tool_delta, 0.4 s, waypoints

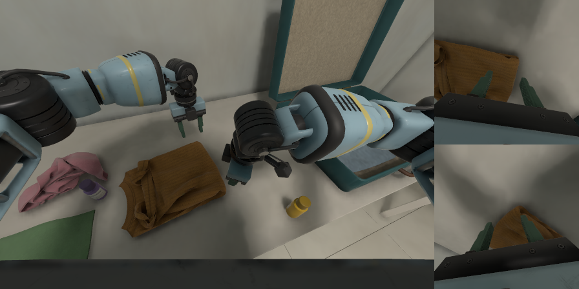R 52 367 220, -7 98 20, -29 17 -94, 59. L -96 382 403, 3 100 -8, 90 1 43, 59. Base. Head 0 49. Camera 503, 0 75 66, 100 0 0

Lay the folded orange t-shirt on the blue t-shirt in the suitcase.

R485512522504494550500 L499507519500499500500 B500500500 E500501
